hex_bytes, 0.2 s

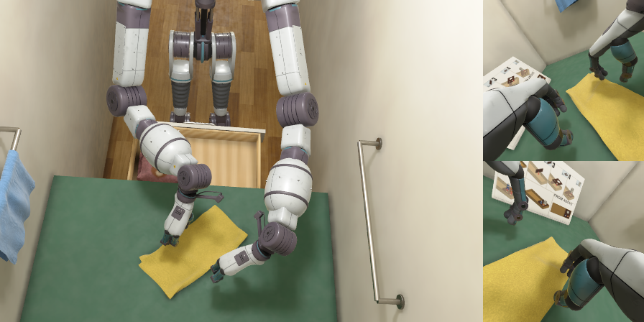R -46 1516 491, 0 100 -1, -53 -1 -85, 44, tips 22 26 153, 30 90 154, 6 90 155. L 118 1479 365, -10 99 0, 87 9 49, 44, tips 21 -26 153, 30 -90 154, 6 -90 154. Base. Camera 2385, 10 88 46, 99 -11 0

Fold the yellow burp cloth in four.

8217A6815800800800A12800800800800800800800800800800800800800800800A14800800800800800800800800800800800800
